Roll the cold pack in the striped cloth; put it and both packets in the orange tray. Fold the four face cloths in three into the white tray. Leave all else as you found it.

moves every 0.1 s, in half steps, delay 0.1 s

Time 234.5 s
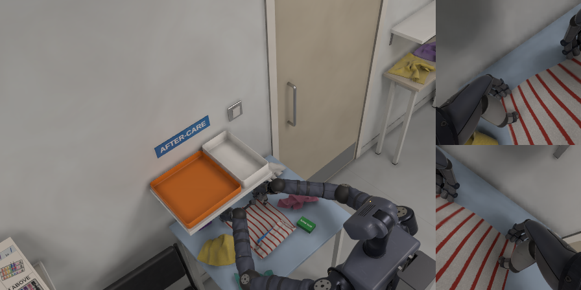C545 R503937566493600495436499577044t515518624i521576625m504576625r487577622l473578609e602897537 L466937537507600506563500422044t515483625i521424625m504424625r488423622l472422609e485895435

R500508500 L500508500
L502506500
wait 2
R502506498t500502500r500496500l500496500 L502506498t500497499i500501500r500505500l500505500
R502506496t501509499i500496500m501499500r500494500l500494500 Lt501491499i500504500m500501500r500506500
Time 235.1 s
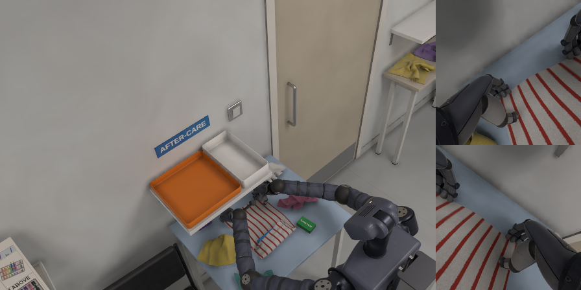C545 R503937566492600496437498577044t515517624i521576625m504576625r487577622l473578609e602898537 L466937538506600507563501422044t515483625i521424625m504424625r488423622l472422609e486896435

R504506496t502520496i500491499m501495499 L502506496t501481496i500509498m500504499l500504500
R504506496t503529491i500485497m500492498 L504506496t502472492i500514497m500508498l500502500
Rt503530489i500483496m500489498r500497500l500497500 L504504496t503470489i499516496m500511498r500502500l500503500
R502504496t501517494r500496500l499496500 L502502496t502483494r500504500l500504500
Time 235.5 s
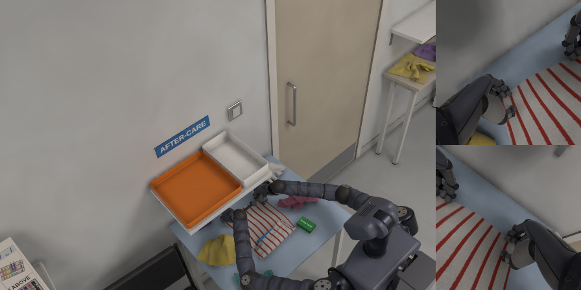C545 R503938565492600496437498577017t517537620i521566624m504571624r487571622l473573609e603898537 L467938537506600507563501422017t516463621i521434624m504428624r488429622l472427609e486897434

R504502496t497480508i500506503m500502502r500497500l499498500 L502502496t498520507i500494503m500498502
R504502496t498480508m500504502r500494500l500494500 L502502496500500500500t498521509i501495503m500500503r500504500l500504500
R502502496t499491504i500501501m500501502 L502502496m500501502
R502504498t500497502i500498501m500498502 L502504496t499502501i500503500m500503501r500504500l500504500
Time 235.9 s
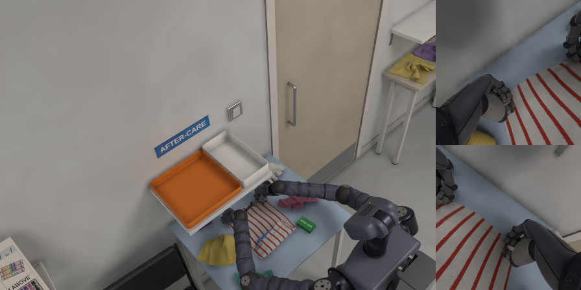C545 R504938565492600496437499577015t515535623i521564625m504567623r487566621l472569610e603899537 L467938537506600507563501422016t516466623i521436625m504433624r488433622l472431610e485897434

R502504498 Lt500499500i500503500m500504500
R502506496t499500501i500496500m500497501r500497500l500497500 L502504496t501490498i500504499m500501500r500504500l500504500
R504506496i500497500m500496501 L502504496t502478493i500509497m500504499r500503500
Rt500503500i500495500m500496501r500495500l500495500 L502504496t503469486i499515494m500507497r500503500l500503500
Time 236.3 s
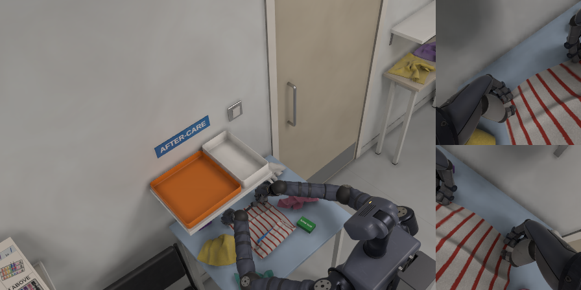C545 R504937564492600496437498577014t515533624i521561626m504564625r487562621l473564609e604899537 L468938536506600507563501422013t515466624i521439625m504437625r488438622l472436610e485897433

R504506498i500497500m500496500r500497500 L502504496t503475486i499514494m500508497r500503500l500503500
R504506496t500501500i500499500m500501501r500496500l500496500 Lt503481489
Rt501510497i500494498m500498500r500495500l500496500 Lt503487493i500514494r500502500l500502500
Rt502518493i499489496m500496499 L500502500t503488494i500514495r500502500l500502500
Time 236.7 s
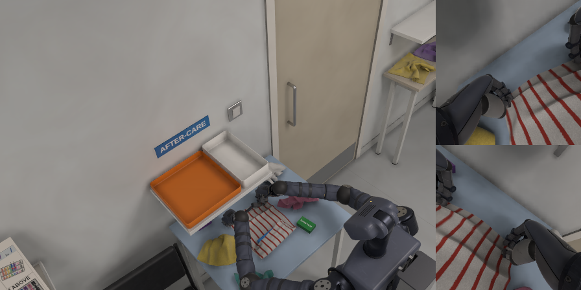C545 R505937563492600496436498577007t515536624i521557626m504559625r487557621l473559610e604900537 L468938535506600507563501422000t515447617i520442624m504444622r488442621l472440610e485897432

Rt502522490i499487495m500494498l500498500 Lt503487494i499515495m500503500
Rt503525487i499485493m500493497l500498500 Lt504486492i498516494m501504499r500502500l501502500
Rt504524487 Lt504485492m501505499l501502500
Ri499484492r500499500 L500502500t504484491i499517493r500502500l500502500
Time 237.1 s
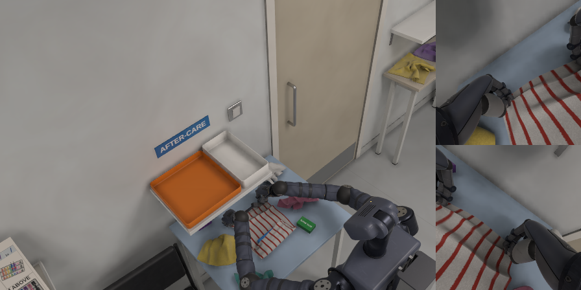C545 R505938563492600496436499577000t515547620i521553624m504556624r487553621l473555610e604900537 L468938535506600507563501422000t515446618i521443624m504445623r488444621l472442610e485897432

Ri498483492m500493497l500499500
Rt505521488r500498500 Li499518493m500505498r500502500l500501500
Ri496485493 L500502500t504485491l500501500
Rt505520489l500499500 Lt504484491l500501500
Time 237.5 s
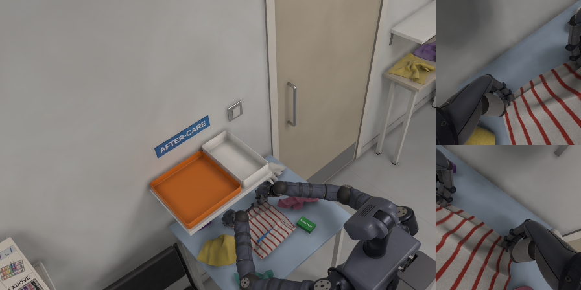C545 R505938563492600495436499577000t514551619i524551624m503556624r487552621l473554610e604900537 L468938535506600507563501422000t515445617i523444624m504446623r488446621l472444610e485897432

Ri497485493m501492497 Lm500505498r500501500l500501500
Ri499483492 Ll500501500
Rr500499500l500499500 Lt500511507i497502501m500501502r500504500l500506500
Lr500504500
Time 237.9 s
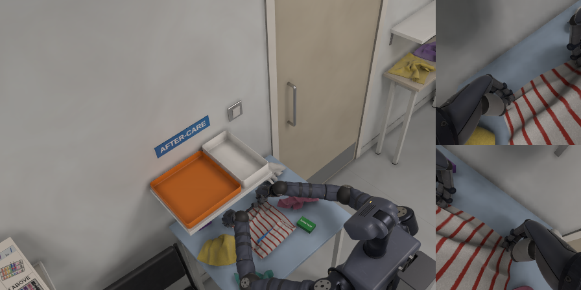C545 R505938563492600495436499577000t514552619i522551624m503556624r487551621l473553610e604900537 L468938535506600507563501422000t515444618i524446624m504446623r488448621l472445610e485897432

Rm501491497 Lt500508505i498505500m500502501r500505500
Lt501504503i499508499m500504501
Rt505520488 Li499509498m500504500
Li498509497m500505500
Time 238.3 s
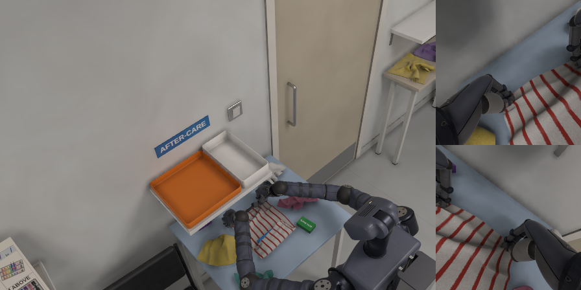C545 R505937563492600496436499577000t514552619i523550624m503556624r487550621l473552610e604900537 L468937535506600507563502422000t514449623i523444627m504448625r488453622l472451610e485897432

Lt502492497i498512496m501503498
R502498498500502500500 L500500498500500500500t504478489i497519492m501506496
R504488496500502502500 L502490494502500500500t506467481i496525489m501509494
R506470492502500506500l500499500 L507470490506500502500
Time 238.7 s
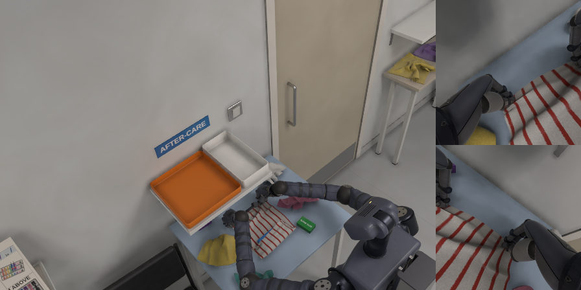C545 R505937563492600496437498578000t514552619i523550624m503556625r487550621l473552610e605900537 L468937535506600507563502422000t514448623i523445627m504449626r488453621l472451610e485897432

R509452487505500508500 L509450487508500503500i496524489
R511442479507500508500t506517490i497487494r500499500 L513440481510500505500t506471483
R515440477509500509500 L515440477510500507500
R518440475509500509500e521488515 L518442475509500509500e484484469
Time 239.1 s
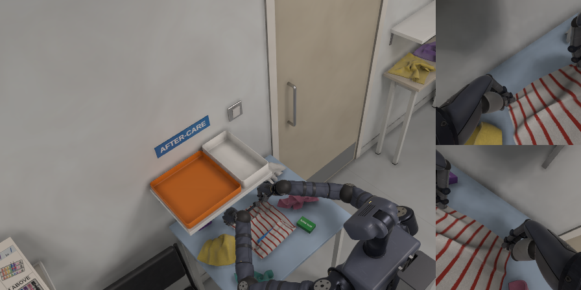C545 R507928560487599499437492577000t514556618i522548623m503554624r487550621l473551610e608899539 L470928532503599512563508423000t513446622i522448626m502449625r488453621l472451610e482896427

R520442473510500507500i497486493m501492496r500502500l500502500 L520442473509500509500t502510502i499502499m502500500r500496500l500497500
R522446471508500504500r500502500 L522446471508500504500t501512502i500501500
R524450469504500502500 L522450469504500502500m501500500l500497500
R524452467502500502500t504512493i497489495m502494497 L524452467t500502499i499506498m500501500
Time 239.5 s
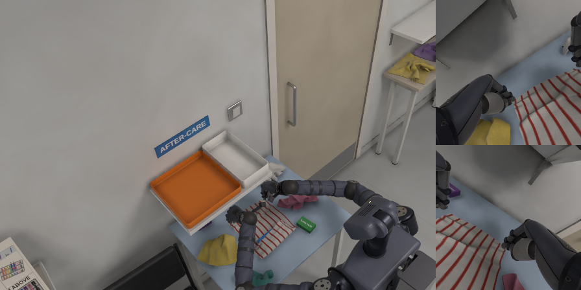C545 R511916555481598506438483577000t514556618i522548624m503554624r487551621l473553610e612897542 L474916527498598519562516424000t514450622i523446627m504449625r488451621l472449609e479893421

R526454466t503504497i498493498m501496498 L526452464t499503500i499504499m499500500
R528456462t502496501i500497500m501498499 L530454462500502500500i500503499
R531458456t501489503i502501501m501500500 L531458458
R533466454t500489503i501503501 L533468456t499503500
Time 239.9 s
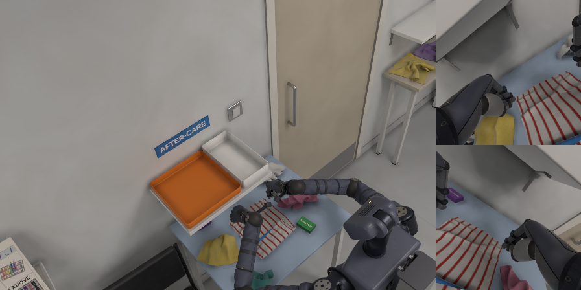C545 R517906547480598507438482577000t513554618i522549625m503554624r487551621l473553610e614895544 L480905519497598520562518424000t514452621i523448626m503451625r488449621l472447610e477890416

R535474454i501503501e506490506 L535474456i500501500
R535480454496498496500t499490502i501504501 L537480454496500498500m500498501e491486479
R537484452494498494500i502504501 L537484450494500496500
R537488450492500494500t498486504i502505502m500497502 L537488450492500494500i500501500
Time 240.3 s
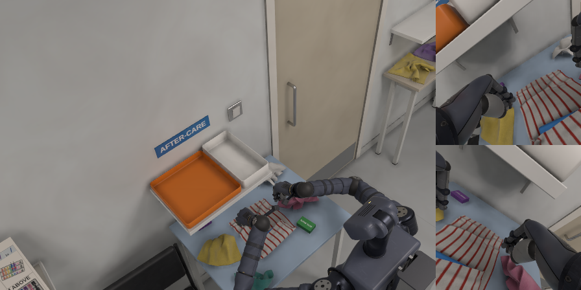C545 R524899537481598506438483576000t514551618i523548625m504553624r487551621l473553610e615894545 L488899509497598520562517423000t514452621i524448626m503451625r488449621l472447610e476888412

R535494448490500493500t497485504m500498502e498492502 L535494450490500493500m499498501
R535502450491500491500m500499501e503476510 L537502452490500493500i500501500
R537512452493500492500t499492502e513468517 L537512452491500491500t498503500
R535522452492500494500i499499500e517470517 L535520452491500491500
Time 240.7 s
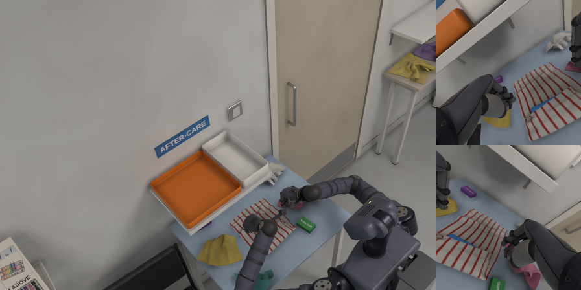C545 R533898526486599501437490577000t512538621i525553627m504551626r487551621l473553610e615892546 L496898498502599514563510423000t514453621i524449626m503451625r488449621l472447610e475886408

R533526454490500493500t502498502e515470515 L533526454490500493500
R531530458490500493500t502504499i498493498m500497499e513470513 L533534456490500493500
R531536460492500494500t504518493i497486495m501494497e513472511 L531538460492500494500
R528544462492500494500t505530485i497481491m501491495e511474509 L528542464492500494500
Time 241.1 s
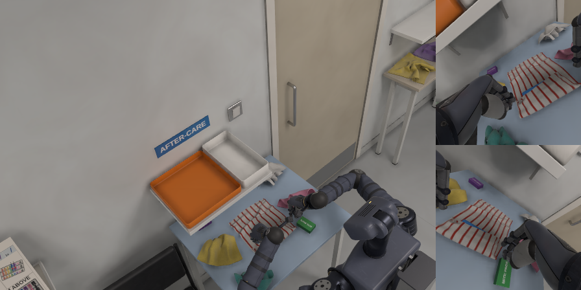C545 R541904516490599495437498578000t513535622i523551626m504550625r487551621l473553610e618885549 L504904488507599508563501423000t513454620i524449626m503451625r488449621l472447610e475888403

R526548466492500494500t504524488i497486493e512486507 L526548466492500496500
R522552469494500496500t503513495i499491496m500496498e508510501 L522552469494500496500
R518552473496500496500t503505498i503495498m500498499 L518552473
R513550477496500498500t502496501i502500500m501500500 L515552477496502498500
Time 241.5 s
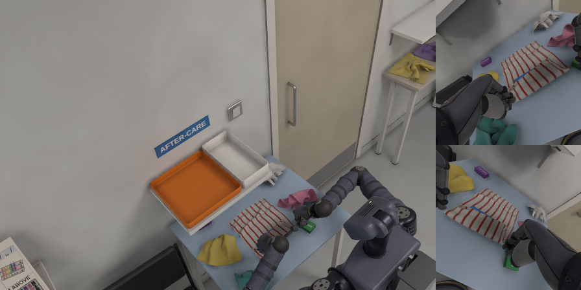C545 R547914508494599490437504578000t512544619i521547624m504548624r487551621l473553610e620883550 L510914480511599503563495423000t513454620i524449626m502450625r488449621l472447610e476891397

R511546483496498498500t500492503i499505502m500502501 L511548483t499501501
R509536489t500493502 L509536489i499501500
R506524494m500501500 L504522494
R502512498t501508497i499495498m500497498 L500510498m501500500
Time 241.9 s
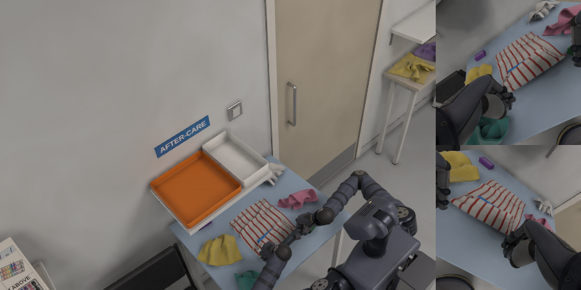C545 R549924504496599488437507577000t513537621i523550626m504550625r487551621l473553610e622889549 L513924476512599501563493422000t513454621i524449626m502450626r488449621l472447610e478895391

Rt503522491i498487494m501494496 L500504500
Rt505529487i498483492m501492496
Rt503519491i497490495m501494497 L500500500
Rt500492504i500509502m500507501r500505500l500504500 Lm499500500
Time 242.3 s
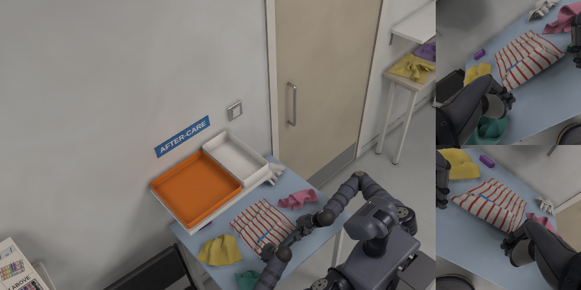C545 R549925504496599488437507577000t514545619i523546624m504549624r487551621l473553610e622890549 L513925476512599501563493422000t513454621i523449626m503449626r488449621l472447610e478895390

R496498504i500510502m500507501l500505500 L496498504t499502501i501499501m499499500r500499500l500499500
R491496509502500500500t499489504i497512503m500508501r500506500l500505500 L491496509t499506501i501497501m499497500r500497500l500497500
R485494521504500502500t500493502i499507501l500504500 L485494521502500502500t499512501i500493501m499492501r500496500l500495500
R476492533504500504500t501495501i499505500m500504500r500504500l500504500 L478492533504500502500t499509501m500495500r500495500
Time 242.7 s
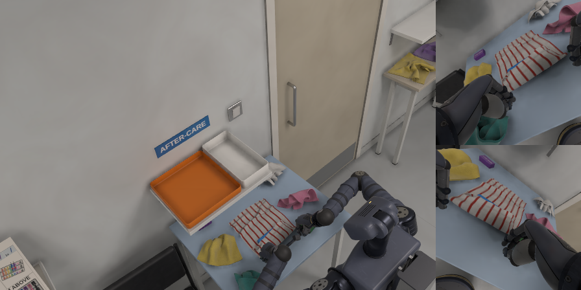C545 R549925505496599489437506577003t513538623i523556626m504556625r487556621l473558610e622889549 L512925477512599501563493422000t513455621i524448626m502448626r488448621l472446609e478895391

R471492540504500504500t501496500i499504499m500503500r500504500l500504500 L471492540504500502500t500509501i500493500m501492500r500496500l500494500
R469492544t501497500m500503500l500503500e504484504 L469492544504500502500t501503501i499494499m501497499r500495500
R467494546504502502500t500496500i500504500m500504500r500504500l500504500e502484506 L467494544506500504500t501506501i499495499m501494500r500492500l500493500
R467496546504500504500t501497501i499503500m500504500r500504500l500504500e504488504 L467496546t501502501i499495499m501499500r500496500l500497500
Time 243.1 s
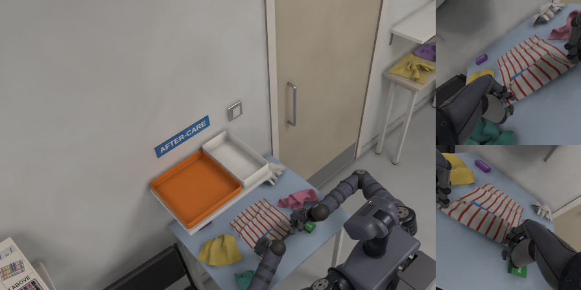C545 R542923513494599491437503577013t514532623i522561625m504560625r487561621l473563610e623887550 L506923485510599504563496422010t512467623i523443627m503440626r488442621l472439609e478896395

R467498546504500504500t501496501i499504500m500505500r500505500l500505500 L465498548504498502500t501506501i499491500m501495500r500493500l500494500
R465498548504500504500m500503500r500503500 L465498550504500504500t501502501i500495500m500498500r500497500l500497500
R465500548504500502500t500496500i500505500m500505500r500505500l500505500 L465502550504500504500t501506501i500493500m500494500r500494500l500494500e500500528
R465502550506500502500t500498500i500502500m500502500r500502500l499502500 L465504550504500504500t501501501i500498500m500498500r500498500l500498500e500498528
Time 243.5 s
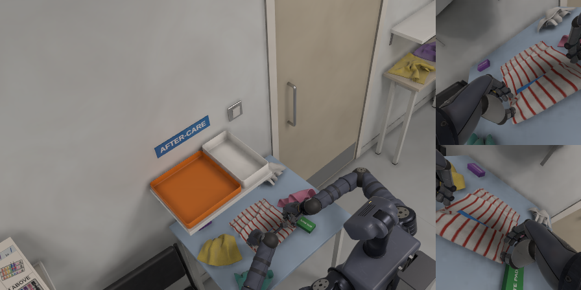C545 R535923523492599494437500577022t515528624i521565626m504566625r487566621l473568610e623885550 L498923495508599506563500422021t513472624i522435626m504435626r488435621l472433610e478896401

R463506554506500502500t500494500i500505500m500505500r500505500l499505500 L463504552504500504500t501506500i499494499m501494499r500494500l500494500e502500530
R462506556504500502500t500498500i500502500m500502500r500502500l500502500 L463506554504500504500t501500500i499500499m500499500r500499500l500499500e504502534
R462508558504500502500t500494500i500506500m500506500r500506500l500506500 L460508556504498504500t501506500i500494500m500493500r500494500l500493500
R460508558t500498500i500502500m500502500r500502500l500502500 L458508557t501502500i500498500m500498500r500498500l500498500
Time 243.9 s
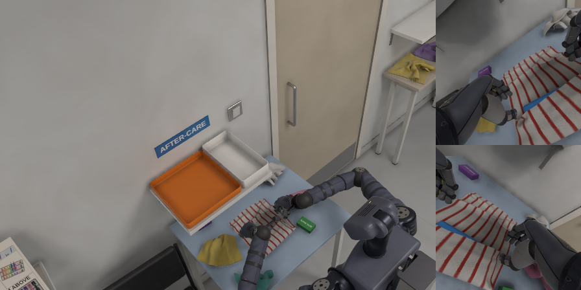C545 R526924535491600497437496577032t515524624i521570626m504570625r487571621l472573610e621884550 L490924507505600509563503422030t514476624i521431625m504430625r488430621l472428610e478896408

R458512559t500494500i500506500m500506500r500506500l500506500 L458510559502500502500t500507500i500493500m500493500r500493500l500493500
R456514561502502502500t500498500i500502500m500501500r500501500l500501500e476496494 L456514561t500502500i500499500m500499500r500499500l500499500
R458518559t500494500i500505500m500505500r500505500l500505499 L458518557t500506500i500494500m500495500r500495500l500495499
R461520554t500498500i500502500m500501500r500502500l500501499 L461520554t500502500i500498500m500499500r500499500l500499499
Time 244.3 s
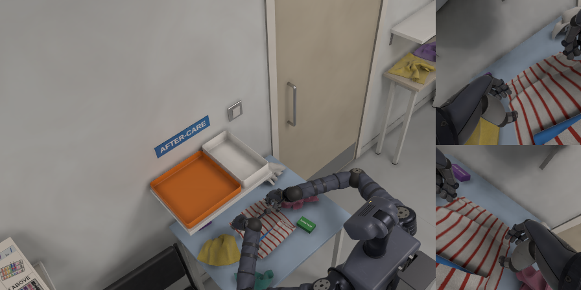C545 R517926548490599498437495577042t515519624i521575626m504576625r487576621l472578610e617884549 L480926520504599509563505422041t515481625i521425625m504425625r488424621l472422610e480897418

R469516540t500496500i500503500m500503500r500504500l500504500 L471516540t500504500i500496500m500496500r500496500l500496500
R480510525i500502500m500502500r500502500l500502500 L482510525
R491506511 L491504511
hold
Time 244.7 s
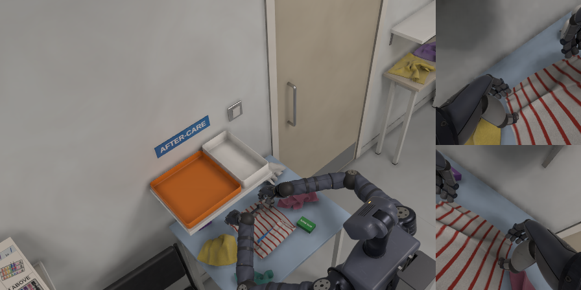C545 R510930557490599498437495578049t515515624i521579626m504579625r487580621l472582609e612885547 L473930529504599509563505422048t515485625i521421626m504421625r488421621l472418609e482897425

L500500500
hold
Rt500502500i500498500m500498500r500498500l500498500 Lt500498500i500502500m500502500r500502500l501502500
R498502504t501505500m500499500 L498502506t501494500m500501500
R493506512500500498500t500502500m500498500l500498500 L493506514t500497500m500502500l500501500
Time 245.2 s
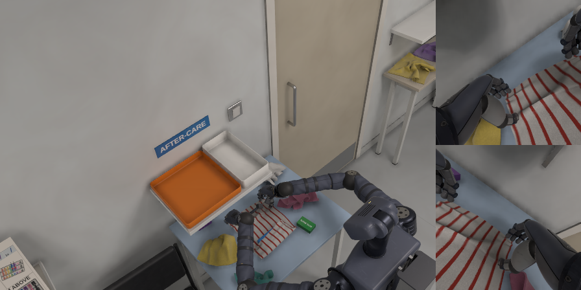C545 R510930558489599499437494578049t515515624i521579626m504579625r487579621l472581609e611885547 L473930529504599510563505423049t515485625i521421626m504421625r488421621l472418609e482897426

R491514517498500498500t500504500i500497500r500497500l500497500 L489514521498500500500t500496500i500502500r500503500l500503500
R489522519t501512498i500493499m500496499r500497500 L489522523t500490498i500506499m500504499l500503500
R491526515t500501500i500498500m500499500 L491526517t500499500i500501500m500501500
R496526508m500498500 L493526510500500500500t500503500i500501500m500502500
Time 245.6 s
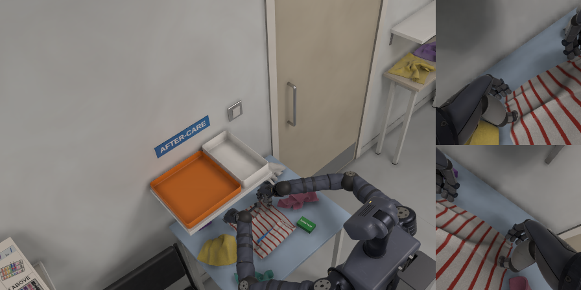C545 R508933561490600498437496578039t515521624i521574625m504576625r487576621l473578609e609886546 L471933533504600509563504422039t515478624i521425625m504424625r488424622l473422609e484897430

R498522502 L498522504i500499500
R498516502 L500516500
R500508502 L500510500
Le498496500
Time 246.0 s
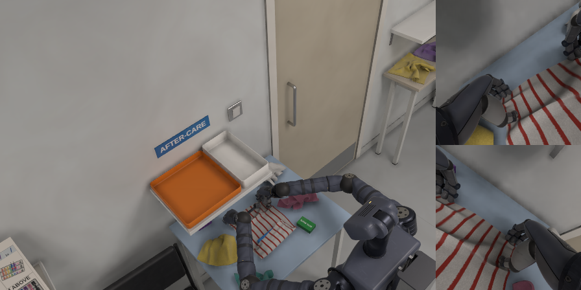C545 R507937562490599498437495578041t515519624i521574626m504574625r487575621l473577609e608888545 L470937535504600509563505422040t515480624i521426625m504425625r488425622l473422609e485899431

hold
hold
Rt500502500i500498499m500498500r500498500l500497500 Lt501499500i500502500m500502500r500502500l500501500
Rt500503500i500497500m500499500r500493500l500493500 Lt501497500i500501500m500501500r500506500l500506500
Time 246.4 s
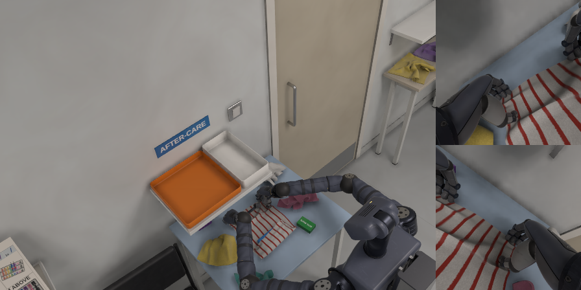C545 R507937562490599498437496578040t515519624i521574626m504574625r487575621l473577609e608888544 L470937535504600509563504422040t515480624i521425625m504426625r488425622l473422609e485898431

Rt501510499i500494499m500498500r500494500 Lt500500501m500501500r500501500l500501500
Rt501517497i500492499m500497499r500496500 Lt501496500i500502500m500501500r500504500l500505500
Rt501514497i500493498m500496499r500497500l500498500 Lt501489498i500505499m500503499r500503500
Rt500506499i500496500m500496500r500496500l500496500 L498508500t502483497i500508499m500505499r500504500l500504500
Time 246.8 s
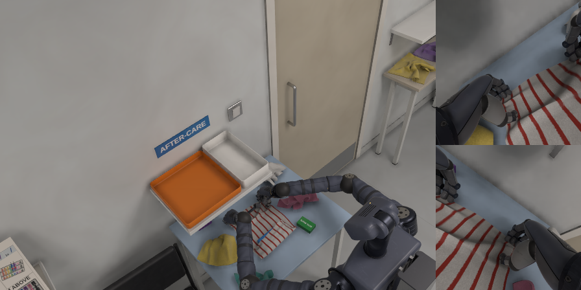C545 R507938562490599498437496578027t516528623i521568625m504572625r487569621l473571609e608888544 L470937535504600509563504422037t515480624i521427625m504427625r488428622l473426610e485898431

Rt500498501r500496500l500496500 Lt500500501i500500501m500501500r500501500l500500499
Rt499496502i500500501r500497500l500496500 Lt500497500i500503500m500502500r500503500l500503500
Rt499498501m500498501r500497500l500497500 Lt500491498i500507499m500505500r500504500l500504500
Ri500499500l500497500 Lr500504500l500504500
